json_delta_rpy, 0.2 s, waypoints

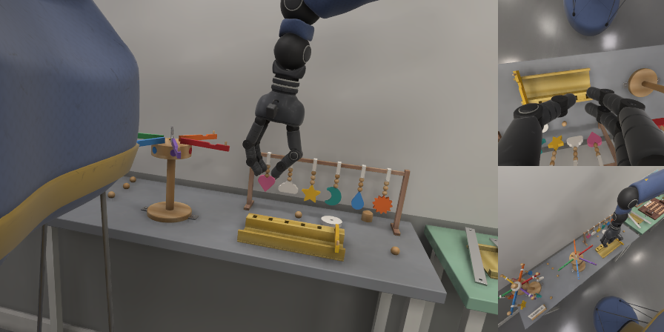R 611 -262 183, 2 10 -100, 17 98 10, 16, tips 0 -20 176, 15 19 179, -15 18 178. Base. Camera -210 -390 404, 94 20 -26, 23 -97 9

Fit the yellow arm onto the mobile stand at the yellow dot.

{"arm": {"position": {"x": 5.4, "y": -60.0, "z": -28.5}, "rotation": {"roll": -0.4, "pitch": -0.1, "yaw": 3.0}, "thumb": {"thumb_x": 0.0, "thumb_y": -0.1, "thumb_z": 0.0}, "index": {"index_x": 0.0, "index_y": 0.6, "index_z": 0.0}, "middle": {"middle_x": 0.0, "middle_y": 0.1, "middle_z": 0.1}}}
